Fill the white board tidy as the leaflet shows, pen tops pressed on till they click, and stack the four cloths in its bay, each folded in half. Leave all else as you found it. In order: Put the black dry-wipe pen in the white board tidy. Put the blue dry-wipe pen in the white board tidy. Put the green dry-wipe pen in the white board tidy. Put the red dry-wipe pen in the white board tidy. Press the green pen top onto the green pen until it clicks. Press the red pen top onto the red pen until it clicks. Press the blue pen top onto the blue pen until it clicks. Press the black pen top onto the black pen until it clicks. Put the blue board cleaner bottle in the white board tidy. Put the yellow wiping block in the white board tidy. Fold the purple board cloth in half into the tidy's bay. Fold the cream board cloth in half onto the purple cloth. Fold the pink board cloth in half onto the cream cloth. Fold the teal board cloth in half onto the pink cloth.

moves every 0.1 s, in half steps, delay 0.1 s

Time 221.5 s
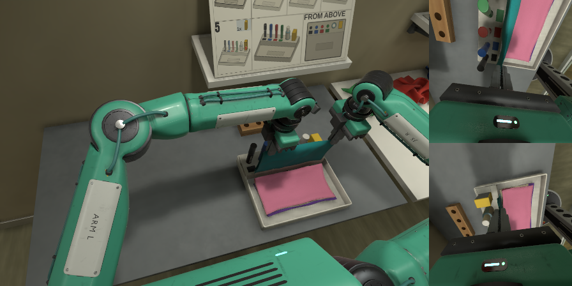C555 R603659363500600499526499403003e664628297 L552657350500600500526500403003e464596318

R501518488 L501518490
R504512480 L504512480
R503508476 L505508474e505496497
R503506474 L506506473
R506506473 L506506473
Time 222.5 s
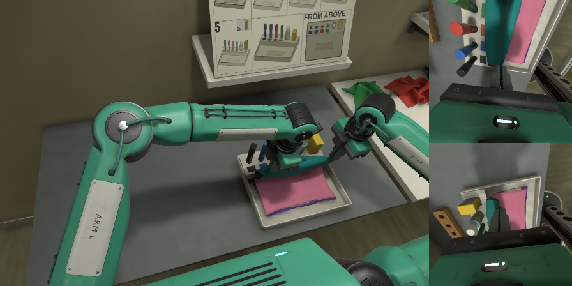C555 R606668352499600501526501403003e668632285 L555666340500600501526501403003e465597318

R505516474502500501500 L505518474
R505518476 L505518476502498501500
R503514482502500501500 L504514480
R502508486 L502508486502500501500
hold
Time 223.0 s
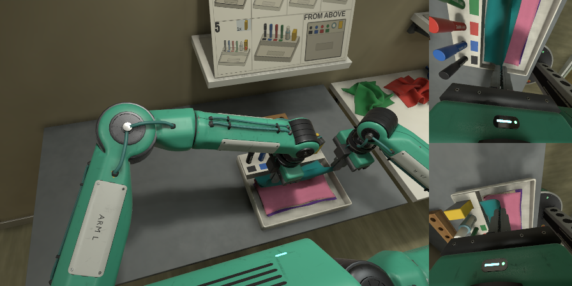C555 R607672347499600503525503403003e670634278 L557671334499600503527503404003e467598318

hold
L499498498
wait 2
L499498498
R497498497 L497498497e502496499
R495498496e499506504 L494498498e501496498
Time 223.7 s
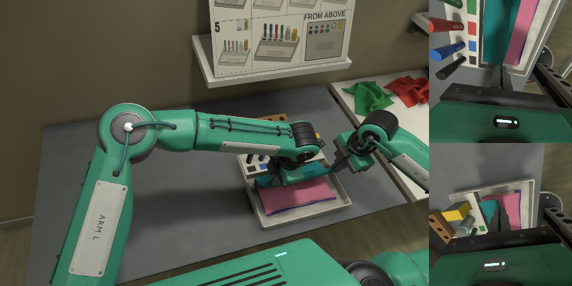C555 R607673346499600503525503403003e670634278 L557671334499600503526503404003e467598318

R495498496
hold
L499498498
hold
R499500496 L500502494
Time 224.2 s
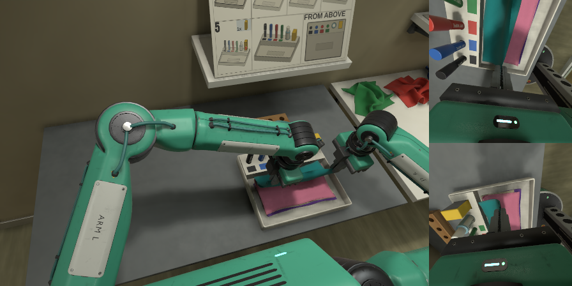C555 R607673346499600503525503403003e670635278 L556671334499600503526503404003e466597318

R500504492502498501500 L501506490
R501510488 L502512486
R503514482502500501500 L502518480502500501500
R504516480 L503520476
R504518478502500501500 L505522476502500499500
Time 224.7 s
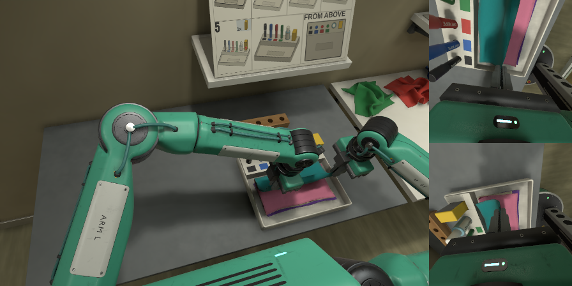C555 R607676343498600504526504404003e671636273 L557676330499600504526504404003e468598318

R506518479 L504522478502500499500
R504520480502500501500 L503522476502500501500
R504522480504500501500 L504524478502500501500
R504522480 L504526480504500501500e510524507
R503524482504500499500e501510473 L504526480504500501500e505540512
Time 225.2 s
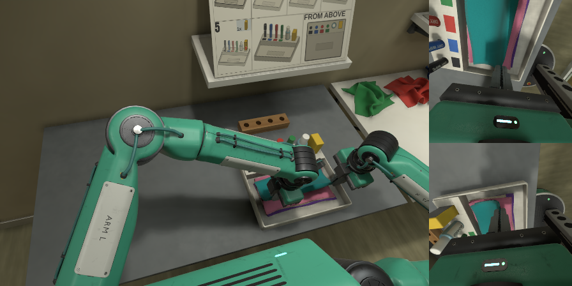C555 R609683338498600506526507404003e672638265 L559683324499600506526507404003e470601319

R502524484 L503524482504500501500e507546512
R503524482504500501500 L502526484504500501500e505546512
R502526484 L502526486504500501500e503548511
R501526488504500501500 L501526488e501552511
R500518494 L500520492502500501500e500544508
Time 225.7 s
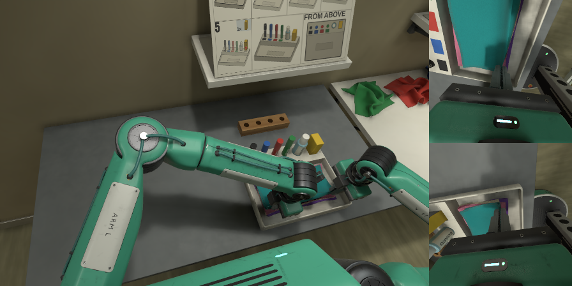C555 R610691334497599510526510404003e672640258 L560690321498600509526509404003e470614322

R500510494 L500510494e503532505
L499504496502500501500e506516502
hold
L499498498
hold
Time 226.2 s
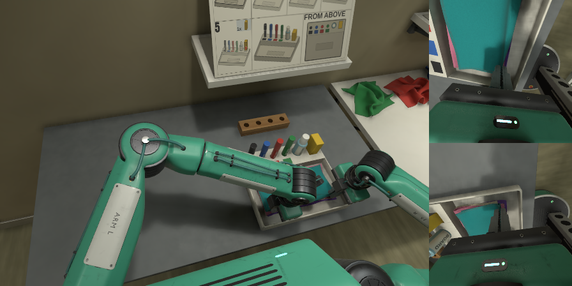C555 R610692334497599510526510404003e672640257 L560692320497599510526510404003e470618323

R498498499500500500517 L499496498500500500517
R499496498
R499494498 L499496498
R499494498 L499494498
hold
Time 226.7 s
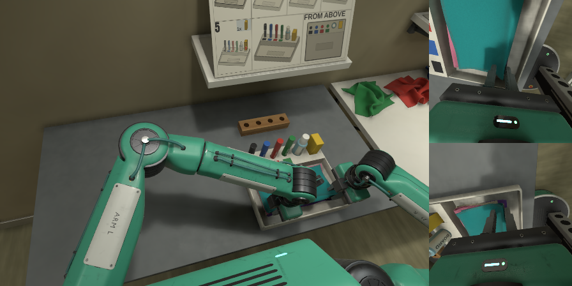C555 R610692334497599510526510404020e672640257 L560692320497599510526510404020e470618323

hold
hold
R499488498 L499490498
R499480496 L499480498
R499472496 L499472498499500498500
R499466498498500499509 L499468498499500498508
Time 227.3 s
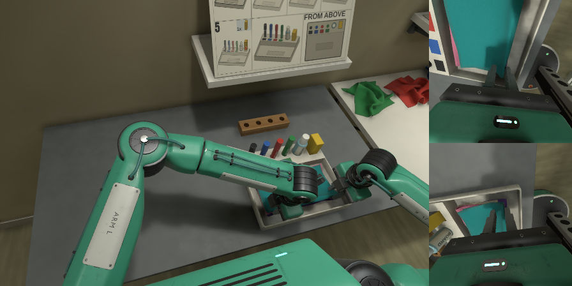C555 R610689334497599510526510404020e672640257 L560689320497599510526510404020e469616322

R498460499496500499500 L498460499498500499500
R499454502496500499510 L497454503496500499516
R496450505496500499500 L496450505496500499500
R494450507497500497504e498502535 L496450505496500499520
R497458503e496502528 L497460503
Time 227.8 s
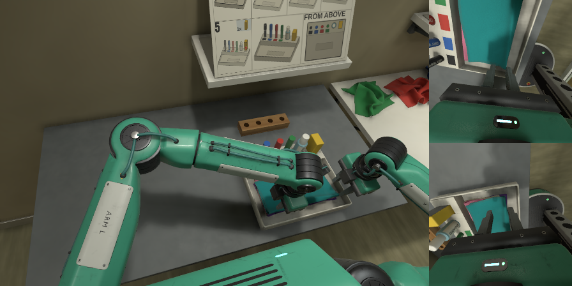C555 R610678334498600507526508404036e672639262 L559678321499600507526507404035e467613322

R499470502498500499500 L498472501
R498486499 L498484499
hold
R499498498
hold
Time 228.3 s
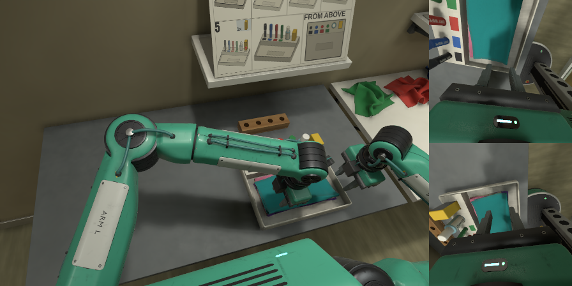C555 R609672335498600506526506404040e671639266 L559672322499600506526506404040e466610322

R501496498500500500508 L497496497498500499507
R501486498498500499500 L480486496
R502476499496500499518 L460474495498500499515
R504468501496500499500 L440460493496500499500
R506462502496500499508 L426452491494500498509e428480498
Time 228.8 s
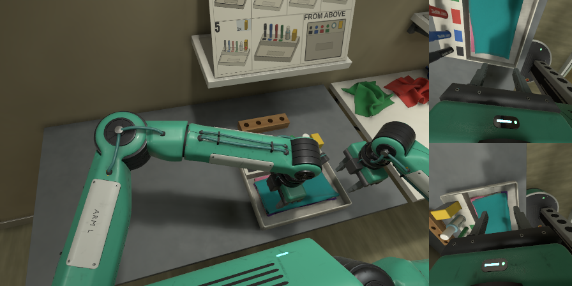C555 R610669336499600504526504403059e671638267 L553668322499600504526504403058e462609322

R508462500496500499500 L415456491494500498500e421478494
R510466501495500496509 L412462490494500500509
R512470501 L408474488
R512474501498500499505 L405484490498500499504
R510480501 L406490488
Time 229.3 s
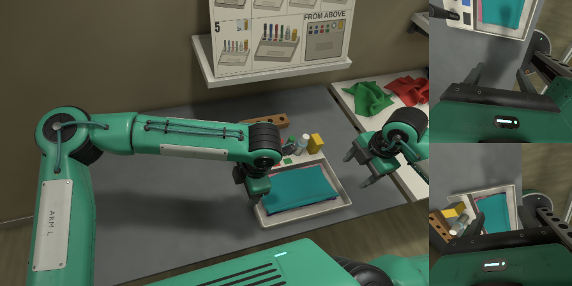C555 R613660337500600500526500403081e671637271 L529658320500600500526500403081e438605321

R508484500500500500504 L404492487499500502505
R508486500 L404494487
R508486500500500500505 L404494487499500502504e410504466
R508486500 L404494487e410502460
R510486501501500498505 L404494487500500500505e411508454
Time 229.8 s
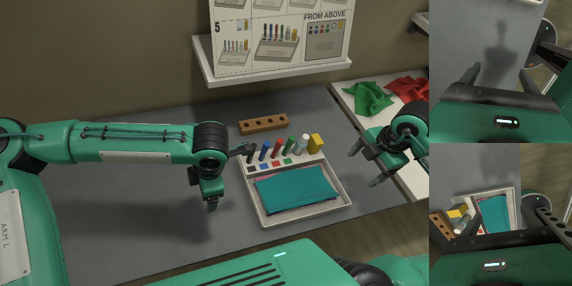C555 R616656337500600500526500403090e671637271 L503657317500600500526500403090e412607314

R510486501 L404494487e415510449
R510484501500500500504 L403494489498500501504
R510484501 L405492490
R510486501500500500505 L406494488500500500505
R510486501 L406494488
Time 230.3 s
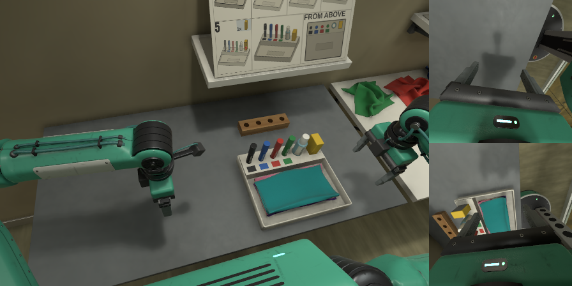C555 R619652338500600500526500403104e671637272 L476655315501600499526499403104e387610299

R508484500501500498504e502486501 L406494488499500502504
R510484501e504480495 L404494487
R510486501e504484495 L408494488500498500503
R508488500e503490497 L428496490
R504492499 L452496493499500502500
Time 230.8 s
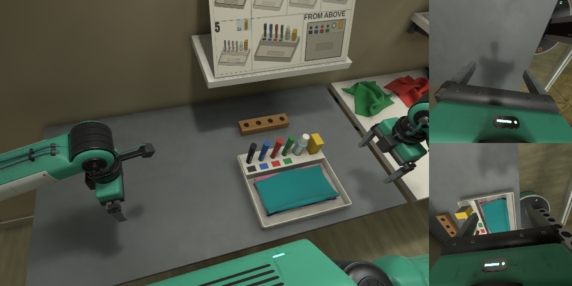C555 R622649339500600500526500403108e671634271 L451654313501600500526500404110e368615277

L476496497
hold
hold
L499500498
hold
